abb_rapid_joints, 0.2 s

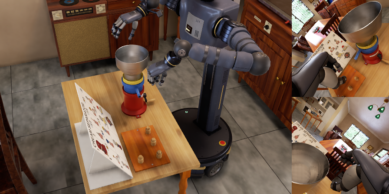R joints 123 35 -99 128 53 -86 96, 514 -75 394, 45 -1 -89, 89 1 45, 70, tips 15 5 125, 21 89 126, 4 89 126, -12 90 121, -27 92 108. L joints 107 62 -94 108 96 -61 8, 530 221 303, -1 0 -100, -77 64 1, 8, tips 15 -31 124, 15 -63 126, 7 -43 75, -10 -40 66, -21 -39 60. Torso joints 706. Base. Camera 1229 1145 1228, -43 -62 -66, -82 57 0
T_ROB_R: MoveAbsJ [122.7,34.7,-99.2,127.8,53.3,-85.8,95.8], vmax, fine, tool0;
T_ROB_R: g_MoveTo 69.7;
T_ROB_R: Set_thumb [15.2,4.5,124.6];
T_ROB_R: Set_index [21.2,89.0,125.7];
T_ROB_R: Set_middle [3.9,89.4,125.6];
T_ROB_R: Set_ring [-12.3,89.8,121.5];
T_ROB_R: Set_little [-27.4,91.8,108.3];
T_ROB_L: MoveAbsJ [106.6,62.3,-93.9,108.2,96.4,-61.5,7.8], vmax, fine, tool0;
T_ROB_L: g_MoveTo 7.7;
T_ROB_L: Set_thumb [15.0,-30.6,124.5];
T_ROB_L: Set_index [15.1,-63.2,125.8];
T_ROB_L: Set_middle [6.6,-43.5,74.6];
T_ROB_L: Set_ring [-9.7,-40.0,66.0];
T_ROB_L: Set_little [-21.0,-38.8,59.7];
Set_torso [705.8];
Set_base [0.0,0.0,0.0];

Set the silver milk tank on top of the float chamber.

T_ROB_R: MoveAbsJ [121.6,42.2,-101.5,128.2,50.3,-80.9,91.0], vmax, fine, tool0;
T_ROB_R: g_MoveTo 69.6;
T_ROB_R: Set_thumb [15.2,4.6,124.7];
T_ROB_R: Set_index [21.2,88.8,125.7];
T_ROB_R: Set_middle [3.9,89.6,125.6];
T_ROB_R: Set_ring [-12.3,89.8,121.2];
T_ROB_L: MoveAbsJ [106.5,62.3,-94.0,108.1,96.3,-61.5,7.7], vmax, fine, tool0;
T_ROB_L: g_MoveTo 7.6;
T_ROB_L: Set_thumb [15.2,-31.1,124.5];
T_ROB_L: Set_index [14.8,-62.5,125.7];
T_ROB_L: Set_middle [6.6,-43.5,74.8];
T_ROB_L: Set_ring [-9.7,-40.1,66.0];
T_ROB_L: Set_little [-20.8,-38.7,59.8];
Set_base [-0.2,0.0,0.0];
